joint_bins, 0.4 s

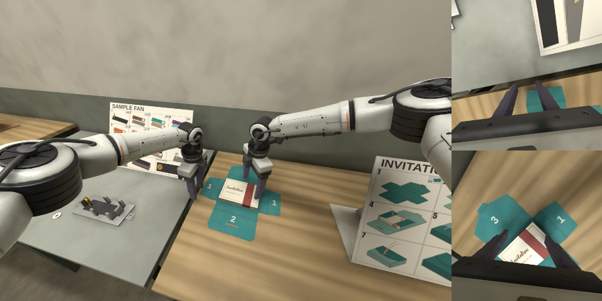R joints 106 33 -125 87 -75 64 131, 526 -210 32, 4 1 -100, -100 -9 -4, 100. L joints 92 -3 -113 49 -74 77 108, 559 6 16, -1 3 -100, 86 -51 -3, 50. Torso joints 367. Base. Camera 153 -19 502, 78 -18 -59, -22 -97 0

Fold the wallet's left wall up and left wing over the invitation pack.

128 128 128 128 128 128 128 199 127 129 131 129 130 127 128 100 128 128 128 128
